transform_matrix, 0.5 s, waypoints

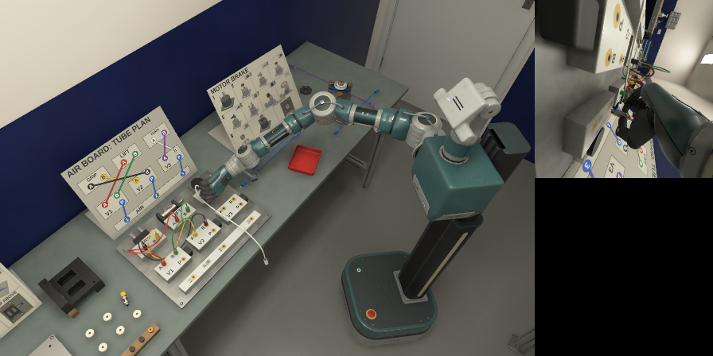R 824 -209 892, 85 -25 -47, 27 96 -1, 2, tips 18 34 106, 19 56 108, 7 45 63, -10 43 56, -22 42 51. Base. Camera 684 702 2100, -7 -61 -79, -99 12 0
matrix: -0.457 0.272 0.847 0.824 0.117 0.962 -0.245 -0.209 -0.882 -0.013 -0.471 0.892; gripper: 0.002; thumb: 0.018 0.034 0.106; index: 0.019 0.056 0.108; middle: 0.007 0.045 0.063; ring: -0.010 0.043 0.056; little: -0.022 0.042 0.051
base: 0.000 0.000 0.000

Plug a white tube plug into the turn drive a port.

matrix: -0.449 0.271 0.852 0.821 0.116 0.962 -0.245 -0.207 -0.886 -0.012 -0.463 0.883; gripper: 0.000; thumb: 0.018 0.042 0.102; index: 0.021 0.047 0.104; little: -0.021 0.041 0.052
